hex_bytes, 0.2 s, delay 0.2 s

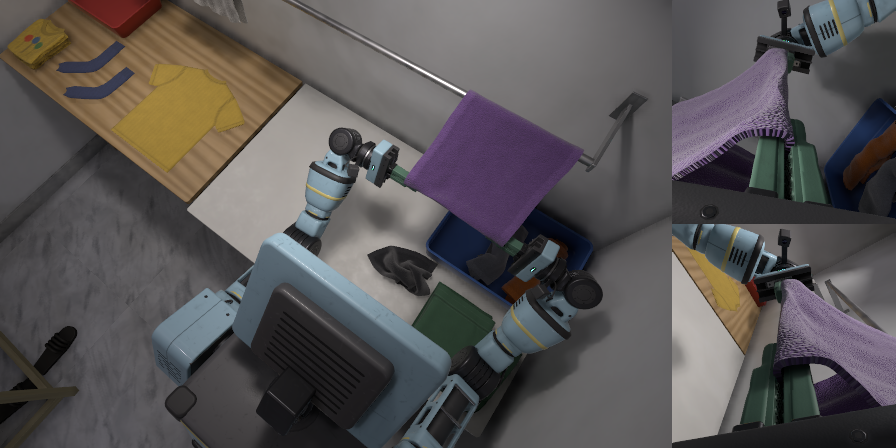R 320 840 280, -80 0 60, 15 -97 20, 3. L 152 841 411, 80 0 -60, -16 97 -21, 3. Base. Camera 1267, -4 94 35, 100 5 0

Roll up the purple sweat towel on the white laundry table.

81F81B8048047FE4B8FFC8227ED7FD804800B57FFF800800800
